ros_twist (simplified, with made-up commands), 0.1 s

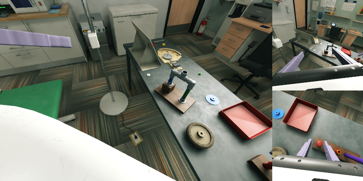R 397 -450 121, 33 -20 -92, -53 -85 0, 54. L 319 356 432, 85 -36 -39, -26 -92 28, 128. Base. Camera 140 31 568, 59 26 -77, 40 -92 0

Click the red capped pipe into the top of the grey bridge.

right_twist: {linear: {x: -0.014, y: -0.016, z: -0.049}, angular: {x: 0.00, y: 0.00, z: 0.00}}
right_gripper: {position: 0.054}
left_twist: {linear: {x: 0.000, y: 0.000, z: 0.000}, angular: {x: 0.00, y: 0.00, z: 0.00}}
left_gripper: {position: 0.128}
cmd_vel: {linear: {x: 0.000, y: 0.000}, angular: {z: 0.00}}
